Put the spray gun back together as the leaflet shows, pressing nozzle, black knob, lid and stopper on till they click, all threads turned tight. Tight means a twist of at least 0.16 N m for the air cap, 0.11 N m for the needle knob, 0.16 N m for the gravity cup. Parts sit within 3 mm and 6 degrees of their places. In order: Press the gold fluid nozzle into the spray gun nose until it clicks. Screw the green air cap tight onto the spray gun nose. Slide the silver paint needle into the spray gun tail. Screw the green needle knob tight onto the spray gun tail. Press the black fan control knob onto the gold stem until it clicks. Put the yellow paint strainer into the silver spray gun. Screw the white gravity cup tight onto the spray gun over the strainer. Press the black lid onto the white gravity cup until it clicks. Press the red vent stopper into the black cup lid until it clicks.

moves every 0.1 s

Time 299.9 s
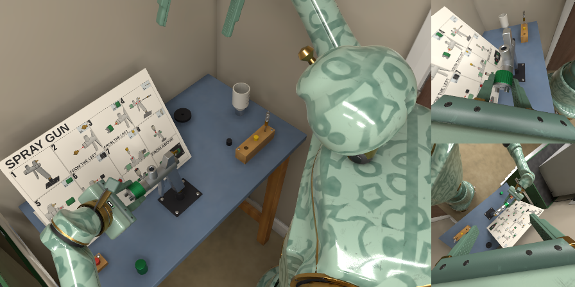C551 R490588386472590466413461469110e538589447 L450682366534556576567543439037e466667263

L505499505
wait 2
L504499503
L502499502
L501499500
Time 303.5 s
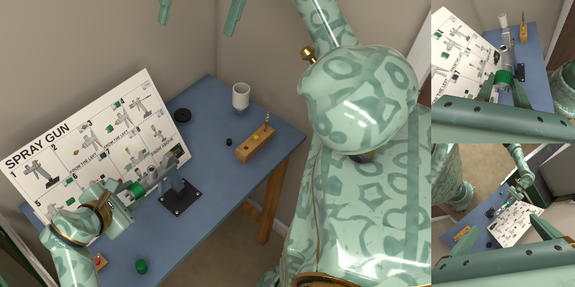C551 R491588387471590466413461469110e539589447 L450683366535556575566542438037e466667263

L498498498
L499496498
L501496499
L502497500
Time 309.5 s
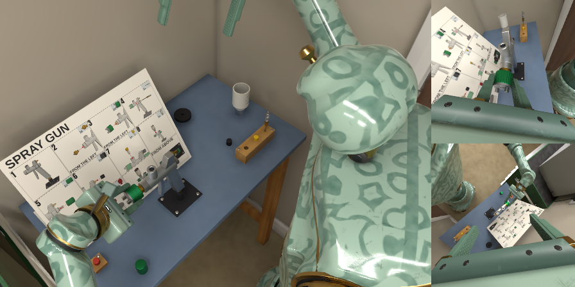C551 R491588387472590466413461469110e538589447 L450682365534556576567543439037e466666262

L506499506
L504500504
L503499503
L503499503
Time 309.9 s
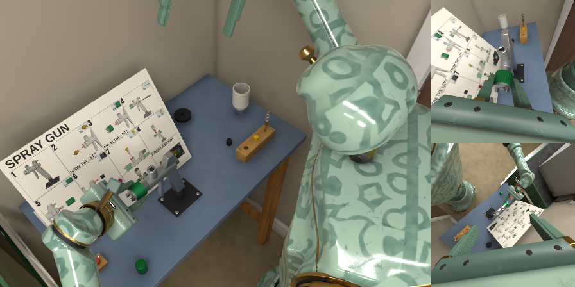C551 R491588386472590466413461469110e538589447 L451682366534556576567542439037e466667263

hold
hold
hold
L500500501
L501500502
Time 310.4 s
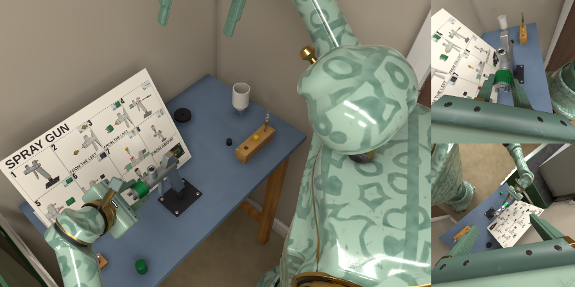C551 R491588387472590466413461469110e538589447 L452682367534556576567542439037e466667263

L502499503
L503499504
hold
hold
hold
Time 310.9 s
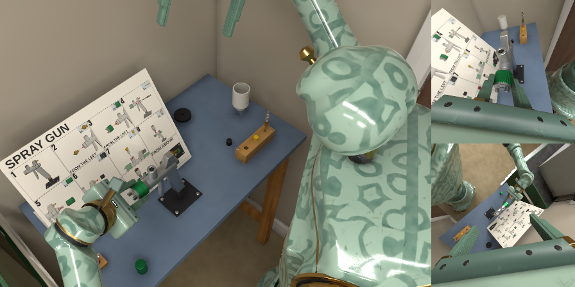C551 R490588386472590466413461469110e538589447 L452682367534556576567542439037e466667263

L502499503507500507500
L502499503515500515500
L502499503524500524500
L502498504529500530500
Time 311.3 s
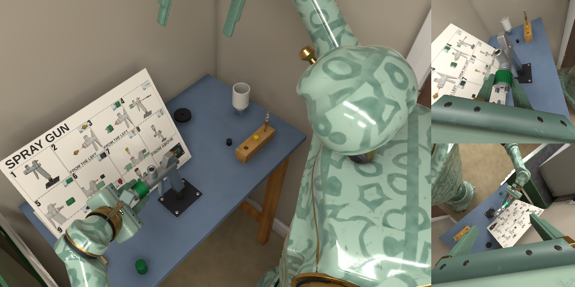C551 R491588386472590466413461469110e538589447 L452682367526550583559559446037e471673257

L502497504532500533500
L502497504531501532500
L502497504525500526500
L501497503518500519500
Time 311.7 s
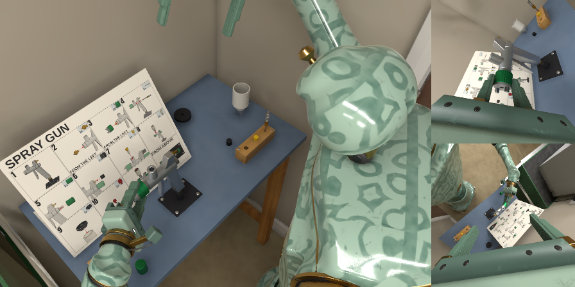C551 R490588387472590466413461469110e538589447 L452682367510516598519597482037e484687252

L500497501510500511500
L498497499
L497497499502500501500
hold
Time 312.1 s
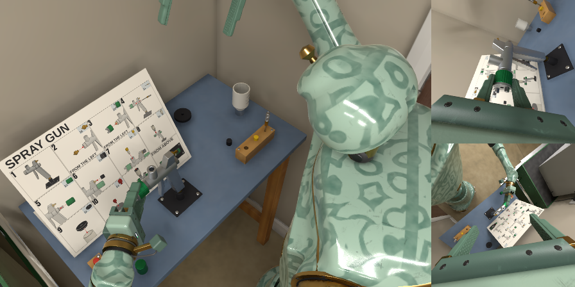C551 R491588387471590466413461469110e539589447 L452682367509509599510599490037e487690253

hold
hold
L497497499501500500523
hold
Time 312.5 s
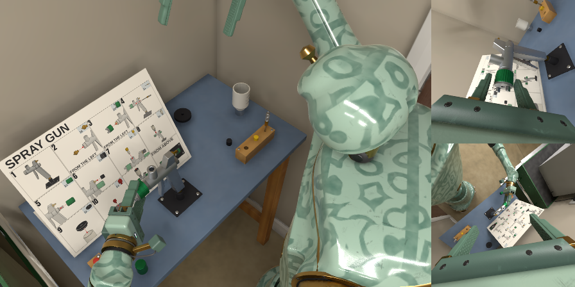C551 R491588387471590466413461469110e539589447 L451682366509508599510599491060e487690254

hold
hold
L502500501496502496500
L504502503490508488500
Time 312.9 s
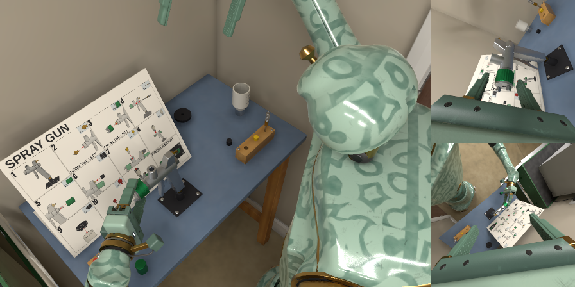C551 R491588387472590466413461469110e538589447 L451682367510509599512599489060e486689254

L504503504484514477500
L504503505479518467500
L505502504477519460500
L505500502477517456500
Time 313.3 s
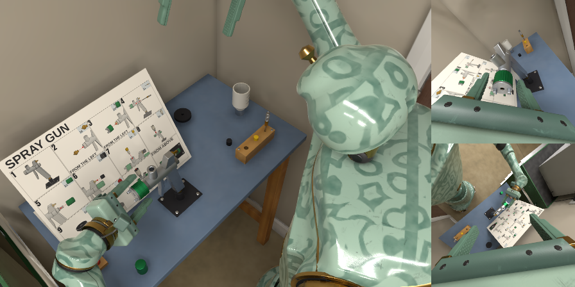C551 R491588387471590466413461469110e538589447 L453683369545523586551573454060e474679262

L505499501478513454500
L505498501478509453500
L505498502477506453500
L504498502475503454500
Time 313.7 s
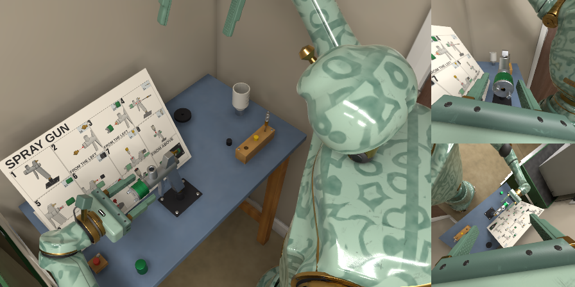C551 R491588387472590466413461469110e538589447 L455682369566508574574508433060e468674275

L503498501473500456500
L502499500469499458500
L501499500470499464500
L500499500474499472500
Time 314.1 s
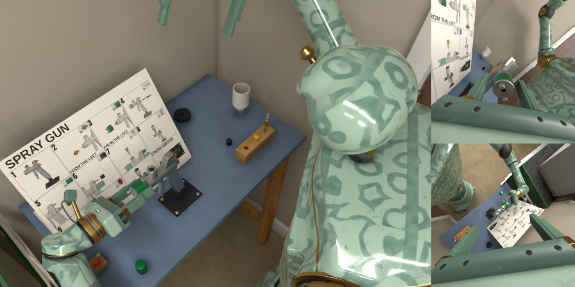C551 R491588387472590466413461469110e538589447 L455682370568500573563448442060e468674277

L501499500483500481500
L501499500492500491500
hold
hold
hold
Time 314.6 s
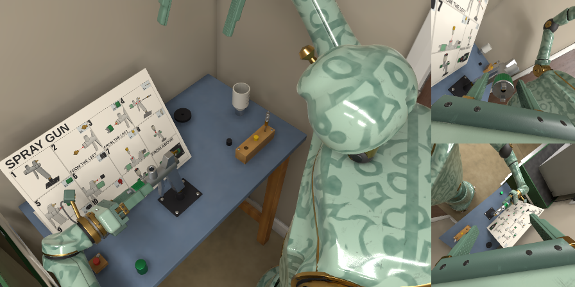C551 R491588387472590466413461469110e538589447 L455682370568500574552429452060e467673277

L500500499500500501460
L500500498502500502460
L501500498508500509460
L501500499516500517490
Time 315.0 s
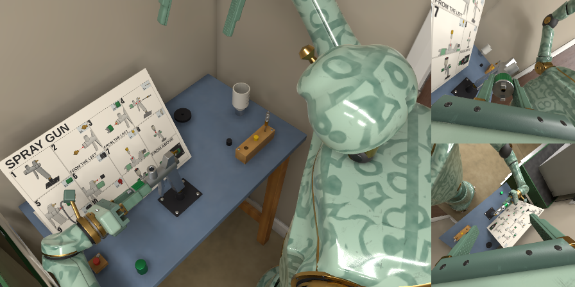C551 R491588387472590466413461469110e538589447 L455682370568500574558438447037e467673277

L501500499526500527490
L501500499533500534490
L501500499536501538500
L501500499537501538500
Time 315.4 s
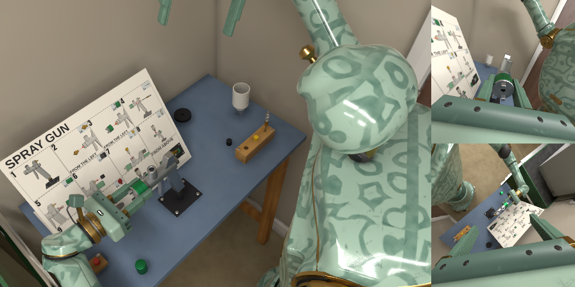C551 R491588387472590466413461469110e538589447 L455682370567501574574500433037e468675277

L501500499537501538500
L501500499537501538500
L501500499536501538500
L501500499536501538500
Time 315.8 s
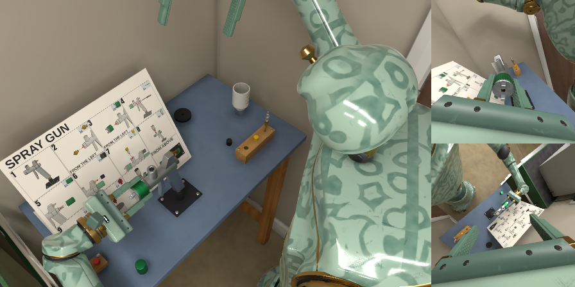C551 R491588387472590466413461469110e538589447 L455682370567500574553569452037e470677278

L501500499536501538500
L501500499536501538500
L501500499536502538500
L501500499536502539500
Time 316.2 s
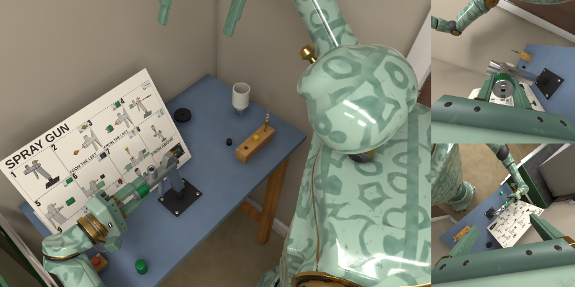C551 R491588387472590466413461469110e538589447 L456682370567500574503600497037e471679278

L501500499536501539500
L501500499536501539500
L501500499536501539500
L501500499536501539500
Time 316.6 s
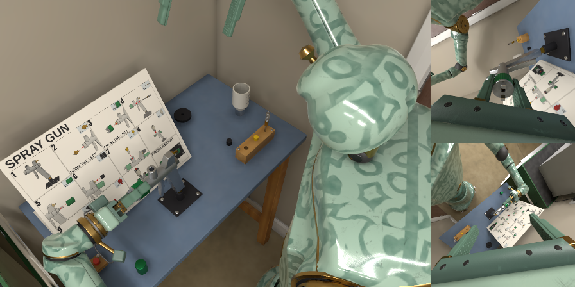C551 R491588387472590466413461469110e538589447 L456682370567500574451575544037e471680279

L501500499536501539500
L501500499535501539500
L501500499535501539500
L501500499536501539500
